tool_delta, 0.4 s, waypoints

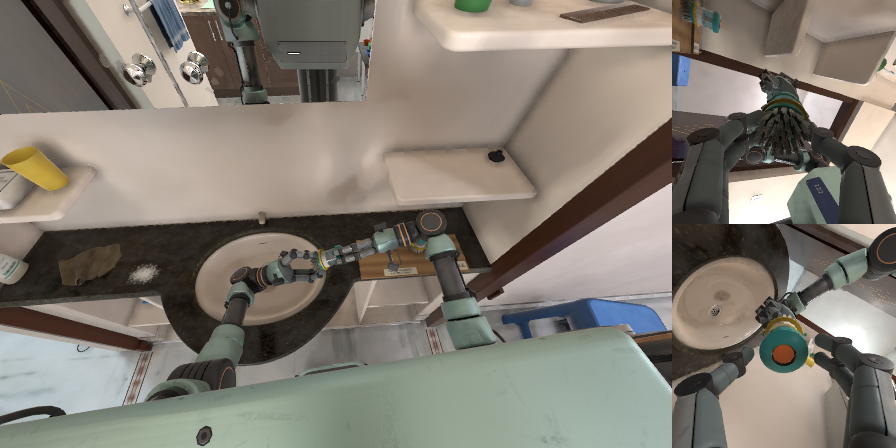R 19 566 302, -92 36 -13, -22 -78 -58, 67, tips 0 -42 146, 12 41 147, -12 41 147. L -53 593 292, 93 -36 11, -38 -90 22, 39, tips 0 28 145, 12 -28 146, -12 -28 146. Base. Camera 1604, 0 82 58, 100 0 0

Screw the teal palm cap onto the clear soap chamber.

R500500500500500439501t500499500i500500500m500500500 L500500500498500403486t500475491i500519494m500519494 B500500500
